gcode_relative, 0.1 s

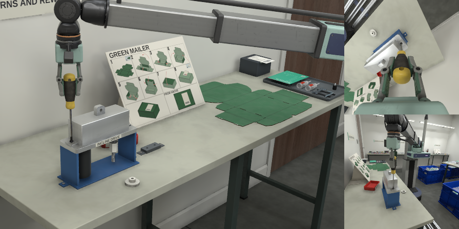R 828 -629 1072, 0 0 -100, 82 -57 0, 31. Camera 1678 520 1581, -69 -62 -38, -68 73 5

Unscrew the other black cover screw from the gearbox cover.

G91 G1 X-0.6 Y0.8 Z0.1 A0.0 B0.0 C12.4 S27.4
